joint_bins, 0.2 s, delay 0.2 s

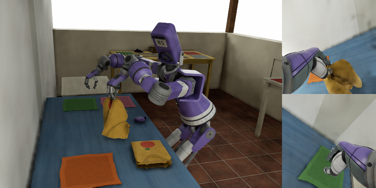R joints 127 70 -92 96 -105 61 -149, 583 -362 966, 0 0 -100, 100 -1 0, 24, tips 15 28 124, 21 66 126, 4 66 125, -13 67 122. L joints 126 44 -69 119 66 -109 83, 505 151 1069, 0 0 -100, -95 -31 0, 0, tips 16 -44 121, 20 -59 125, 3 -58 125, -13 -52 122. Torso joints 368. Base. Camera 746 1501 1560, -27 -91 -32, -96 27 5

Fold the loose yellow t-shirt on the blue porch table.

127 128 128 128 127 127 128 63 128 128 128 128 128 128 128 128 128 128 128 128 138 121 113 124 134 121 155 0 128 128 128 128 128 128 128 128 128 128 128 128 130 128 128 128
